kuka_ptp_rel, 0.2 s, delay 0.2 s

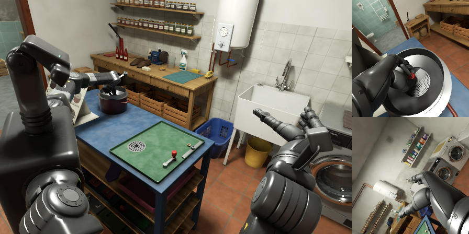R joints 52 68 -5 103 -81 43 -96, 488 -331 1399, 35 92 15, 93 -36 1, 96, tips 15 -12 123, 21 106 124, 4 106 125, -13 107 122, -28 104 102. L joints 103 78 -117 49 59 -64 100, 371 844 975, 22 17 -96, 36 -93 -8, 14, tips 15 -31 124, 23 -60 125, 6 -60 124, -10 -43 56, -22 -42 51. Torso joints 314. Base. Camera 79 -562 1591, 45 75 -48, 88 -47 8

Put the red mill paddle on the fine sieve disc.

L: GRIP(15.1)
L: SET_thumb({thumb_x 0.0, thumb_y 9.1, thumb_z 2.0})
L: SET_index({index_x 0.2, index_y -4.2, index_z 1.0})
L: SET_middle({middle_x 0.0, middle_y -5.2, middle_z 1.2})
